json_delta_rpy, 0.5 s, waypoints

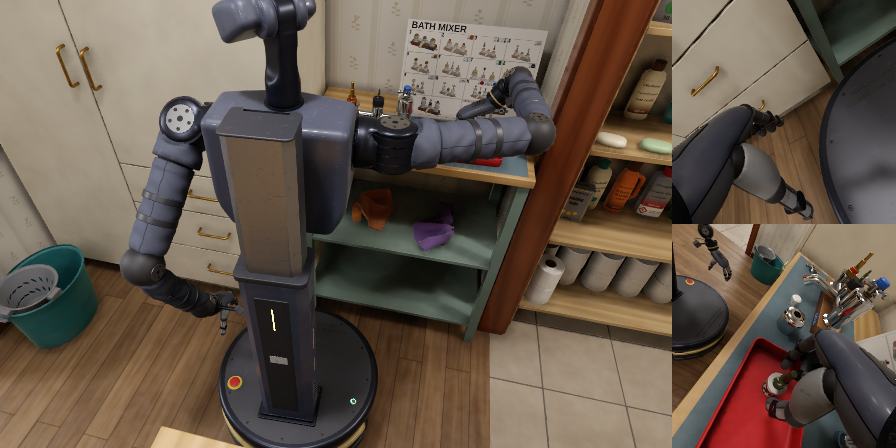R 468 -439 906, -10 1 -99, 6 100 0, 25, tips 15 19 124, 15 74 125, 7 44 74, -10 40 66, -22 39 59. L 68 242 409, 0 0 -100, -100 0 0, 96, tips 15 12 123, 21 -106 124, 4 -106 125, -13 -107 122, -28 -104 102. Base. Camera -770 -228 1673, 72 10 -68, 16 -99 1

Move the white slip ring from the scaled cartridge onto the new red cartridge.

{"right": {"position": {"x": -0.1, "y": 0.4, "z": -5.2}, "rotation": {"roll": 0.0, "pitch": -0.1, "yaw": 0.0}, "grip": 0.20, "thumb": {"thumb_x": 0.0, "thumb_y": 5.0, "thumb_z": 0.0}, "index": {"index_x": 0.0, "index_y": -4.0, "index_z": 0.0}, "middle": {"middle_x": 0.0, "middle_y": 0.0, "middle_z": 0.1}, "ring": {"ring_x": -0.1, "ring_y": 0.3, "ring_z": -0.5}, "little": {"little_x": 0.8, "little_y": 0.3, "little_z": 0.0}}, "left": {"position": {"x": -1.0, "y": 0.0, "z": -0.3}}, "base": {"forward": 0.3, "left": 0.0, "turn_left": 0.0}}
